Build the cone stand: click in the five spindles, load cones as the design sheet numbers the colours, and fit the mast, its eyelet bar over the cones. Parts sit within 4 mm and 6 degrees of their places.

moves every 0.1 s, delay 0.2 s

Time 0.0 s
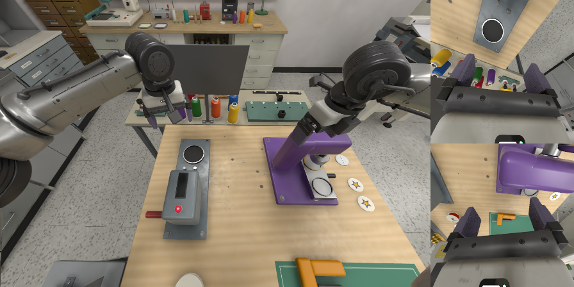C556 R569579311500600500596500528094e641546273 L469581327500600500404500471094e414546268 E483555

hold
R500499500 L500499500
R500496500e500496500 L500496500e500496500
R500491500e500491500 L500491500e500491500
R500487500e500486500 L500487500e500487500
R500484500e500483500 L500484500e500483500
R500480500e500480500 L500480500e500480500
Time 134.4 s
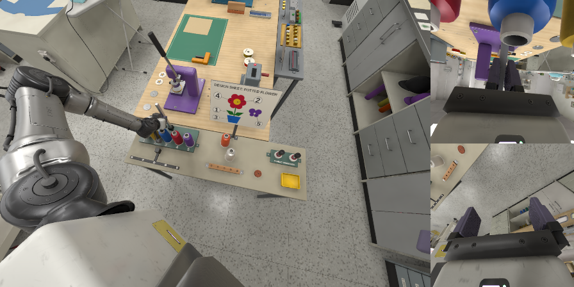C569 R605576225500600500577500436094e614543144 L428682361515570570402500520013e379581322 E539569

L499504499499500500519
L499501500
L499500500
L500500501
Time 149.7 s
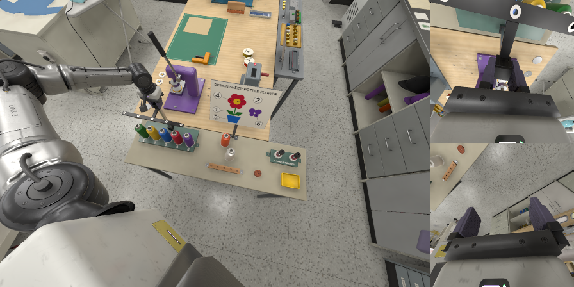C569 R605575225500600500577500436094e614543144 L428654364501600498403501523026e372571318 E539569

hold
hold
hold
hold
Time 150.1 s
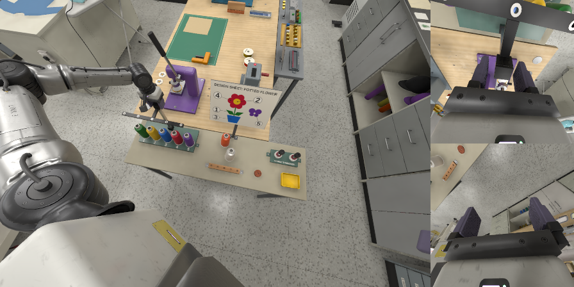C569 R605575225500600500577500436094e614543144 L428654364501600498403501523050e372571318 E539569

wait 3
L500490500500500500540
L500479499500500500540
L500472499500500500540
L499470495500500500540
L496470483500500500532
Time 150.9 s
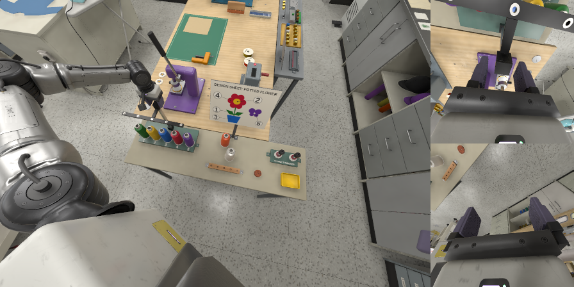C569 R605575225500600500577500436094e614543144 L428648363500600498403501523057e370569316 E539569

L494474469
L492480461e478492474
L492485460e480493473
L493490467e485495478
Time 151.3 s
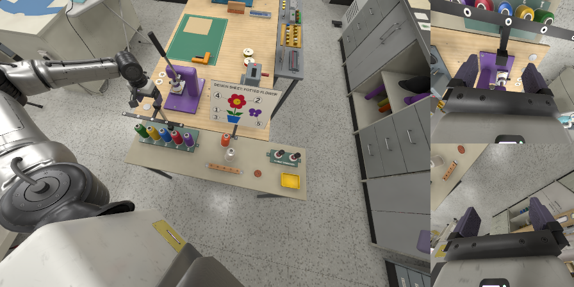C569 R605575225500600500577500436094e613543144 L426636354500600498403501523093e363565307 E539569

L496493477
L498497488
hold
hold
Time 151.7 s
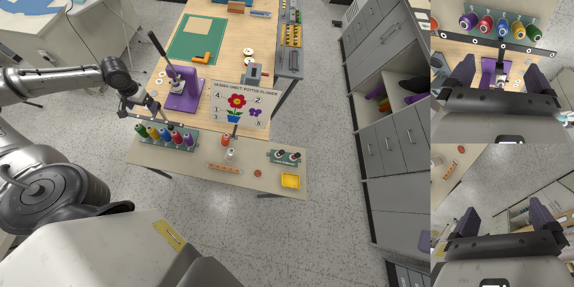C569 R605575225500600500577500436094e614542144 L424632342500600498403501523094e358562300 E539569

hold
hold
hold
hold
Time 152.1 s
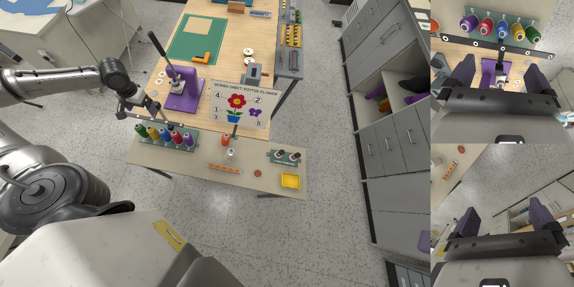C569 R605575225500600500577500436094e613542144 L424632341500600498403501523094e358562300 E539569

hold
hold
hold
hold
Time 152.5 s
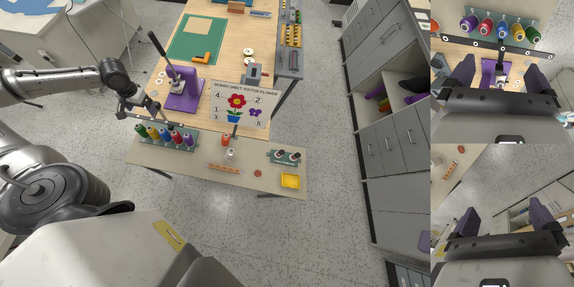C569 R605575225500600500577500436094e613542144 L424632341500600498403501523094e358562300 E539569

done
